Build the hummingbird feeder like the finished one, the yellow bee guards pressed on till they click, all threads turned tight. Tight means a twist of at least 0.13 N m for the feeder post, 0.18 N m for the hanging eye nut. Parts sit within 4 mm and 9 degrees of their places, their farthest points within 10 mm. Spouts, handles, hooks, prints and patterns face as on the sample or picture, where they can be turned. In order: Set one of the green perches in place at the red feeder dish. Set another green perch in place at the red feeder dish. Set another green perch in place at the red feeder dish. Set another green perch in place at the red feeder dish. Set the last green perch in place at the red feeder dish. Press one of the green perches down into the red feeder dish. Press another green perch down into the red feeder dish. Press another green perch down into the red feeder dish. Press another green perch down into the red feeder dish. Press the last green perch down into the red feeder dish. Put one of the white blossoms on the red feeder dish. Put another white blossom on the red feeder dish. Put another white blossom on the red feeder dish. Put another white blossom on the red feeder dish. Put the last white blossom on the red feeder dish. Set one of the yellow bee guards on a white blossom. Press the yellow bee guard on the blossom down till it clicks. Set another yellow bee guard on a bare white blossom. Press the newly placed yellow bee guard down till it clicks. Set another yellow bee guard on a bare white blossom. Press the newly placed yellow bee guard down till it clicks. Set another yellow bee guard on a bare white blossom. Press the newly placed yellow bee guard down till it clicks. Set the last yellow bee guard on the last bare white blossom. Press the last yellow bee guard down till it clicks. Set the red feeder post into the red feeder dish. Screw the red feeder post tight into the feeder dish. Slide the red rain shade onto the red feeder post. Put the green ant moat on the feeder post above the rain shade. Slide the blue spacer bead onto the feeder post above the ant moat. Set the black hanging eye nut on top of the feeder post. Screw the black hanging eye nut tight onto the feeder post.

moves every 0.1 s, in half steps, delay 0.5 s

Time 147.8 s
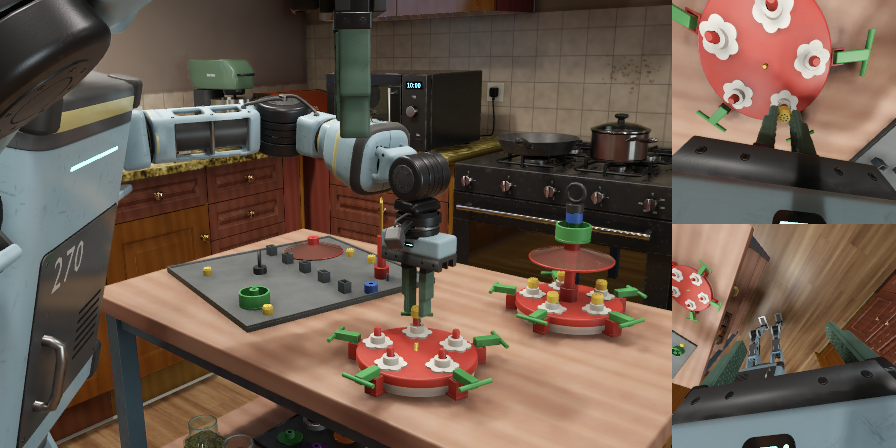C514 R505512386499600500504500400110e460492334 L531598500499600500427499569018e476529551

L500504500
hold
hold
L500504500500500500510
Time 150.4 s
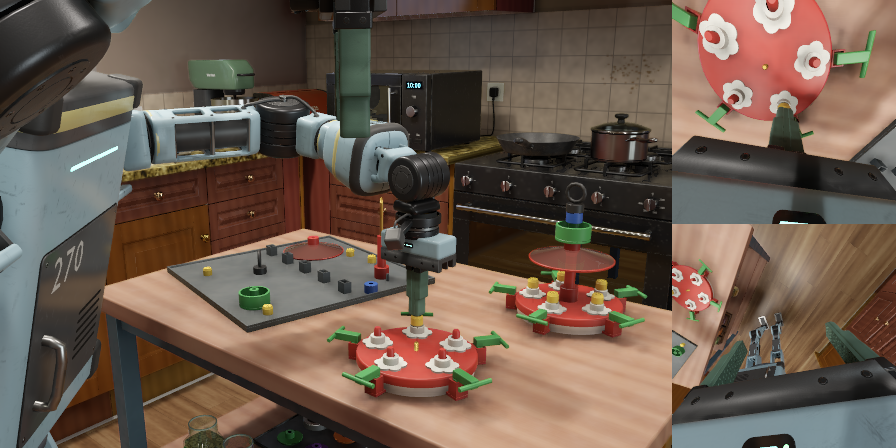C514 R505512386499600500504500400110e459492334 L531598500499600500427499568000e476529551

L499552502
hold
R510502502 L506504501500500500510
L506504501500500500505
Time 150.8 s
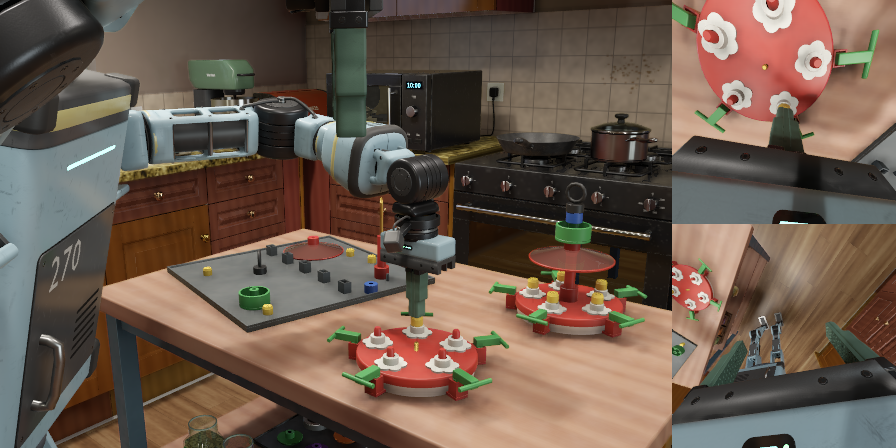C514 R504511386500600500504500400110e459492334 L531598500500600500427500568000e476530551

hold
hold
hold
hold
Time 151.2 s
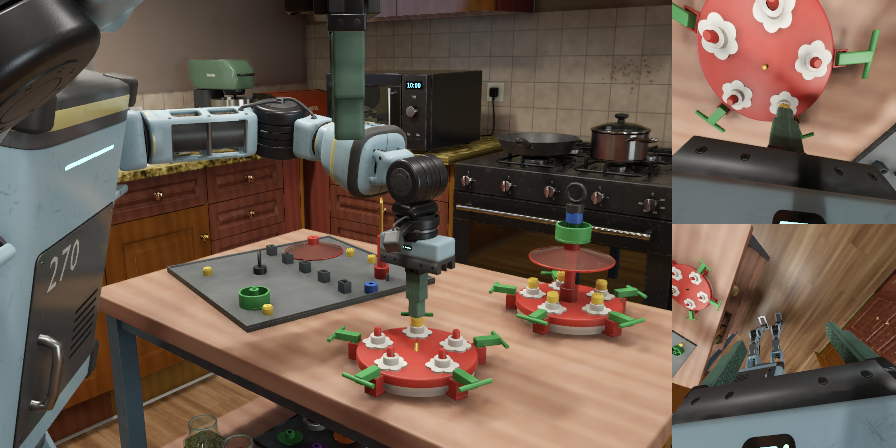C514 R504512386499600500504500400110e460493334 L531599500500600500427500568000e476530550

L500502500
L500496500
L499486502
L496476505500498500500
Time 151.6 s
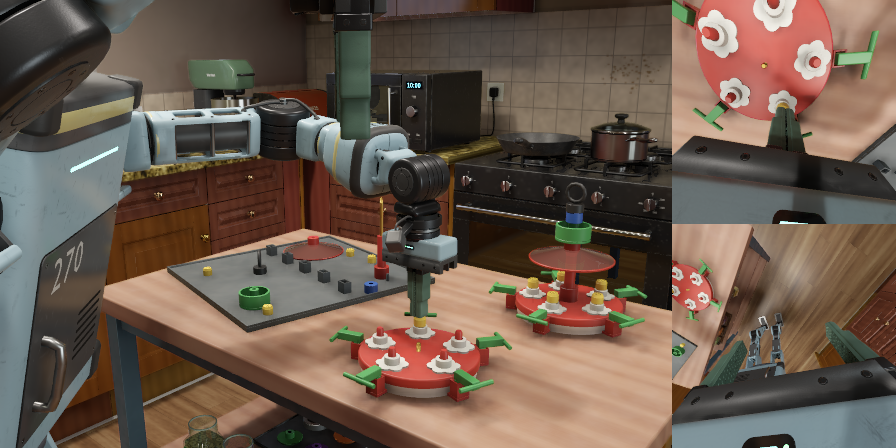C514 R505512386500600500504500400110e460493334 L532598500500600500427500568000e476530551

L479474513500492500500
L459476523499484502500
R500502500 L437490538499476502500e462484556
L423506547500470500500
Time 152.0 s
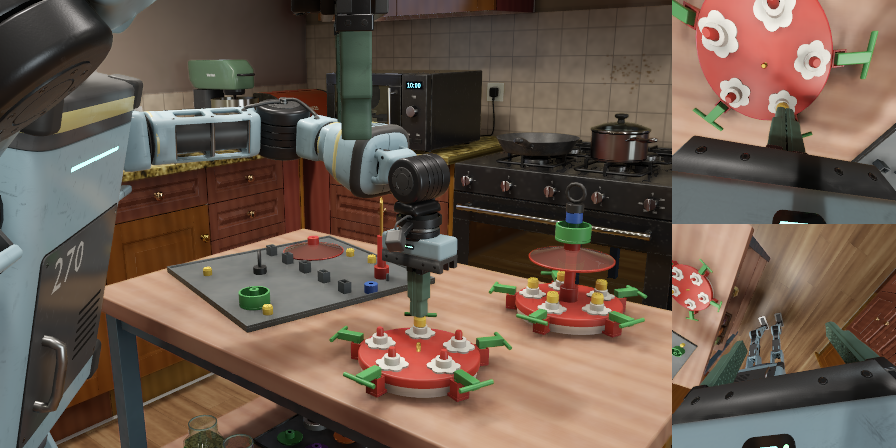C514 R505512386500600500504500400110e460493334 L532598500500600500427500568000e476530551

L414516552500466500500
L411518553499466502533
L411518553501466503500
L411518553501466503500
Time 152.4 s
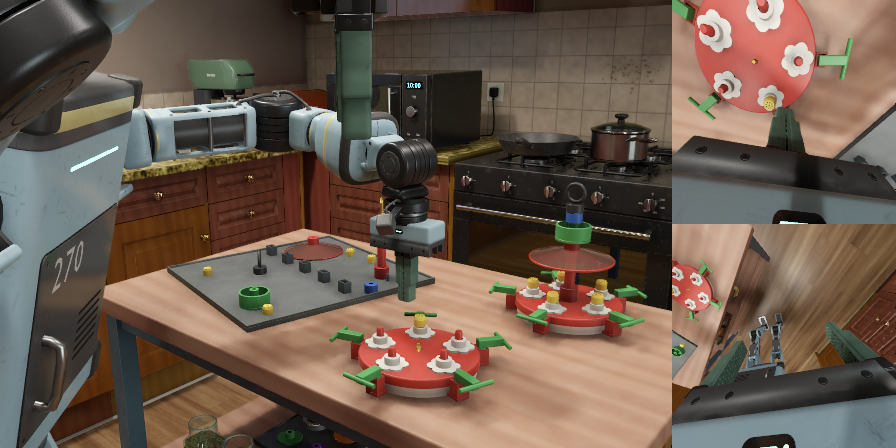C514 R505512386500600500504500400110e460493334 L526592503500600500421500562000e473527556

L411518553499466502500e424504558
L411518553499466502500
L411516553499466502500
L413516553501466503500
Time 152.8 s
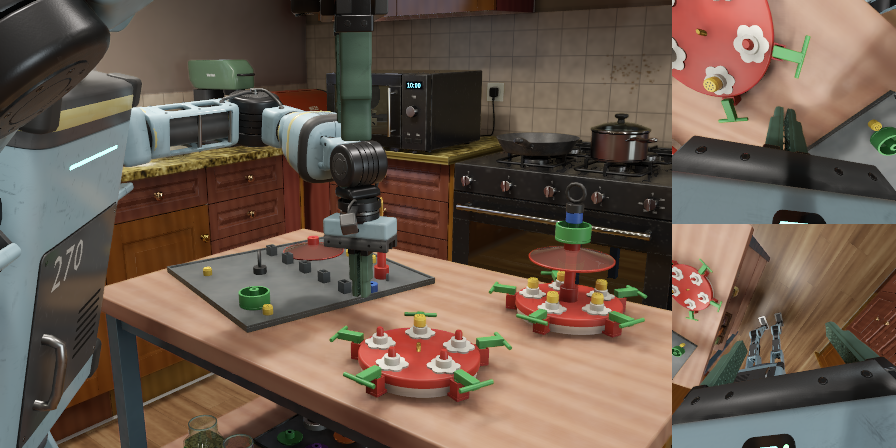C514 R505512386499600500504500400110e459493334 L507595514501600500408501540011e461527571

L416518551502468501500
L423516547502470501500
L441512535500476500500
L462508522499484502500
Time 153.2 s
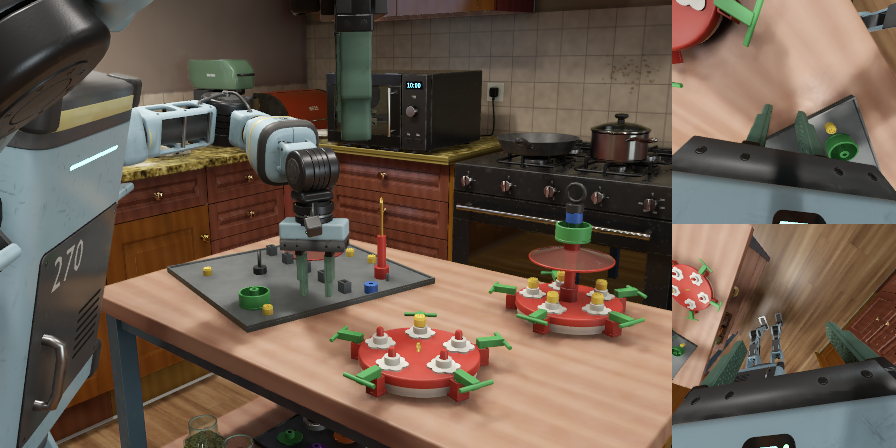C514 R505512386499600500504500400110e459493334 L488599526500600500401500516033e444528584

L483504510
hold
L500500500
hold
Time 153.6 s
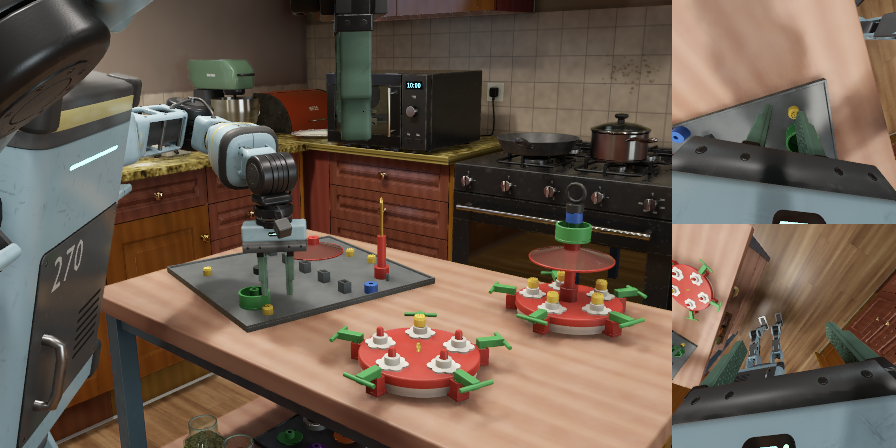C514 R505512386500600500504500400110e459493334 L470602536500600501400500492033e424531592

L502504501
L502522501
L500542500
L500540500
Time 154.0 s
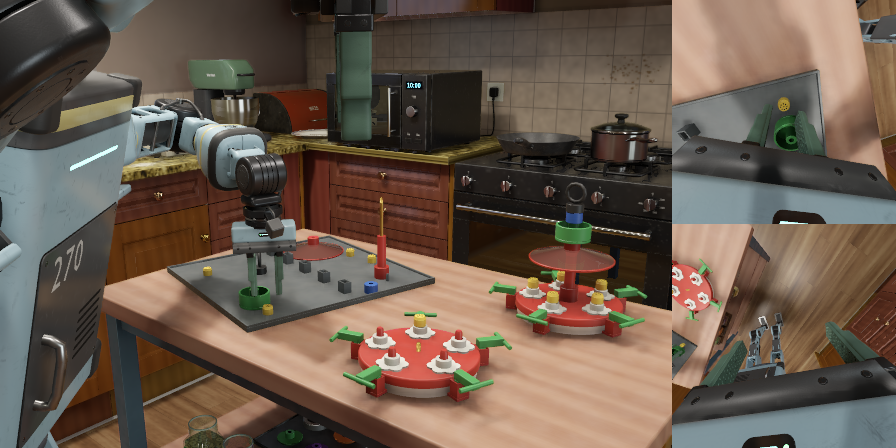C514 R505512386499600500504500400110e459493334 L467603538499600501401500487033e417532594

L500528500
L500516500501500498500
L500512500
L500506500
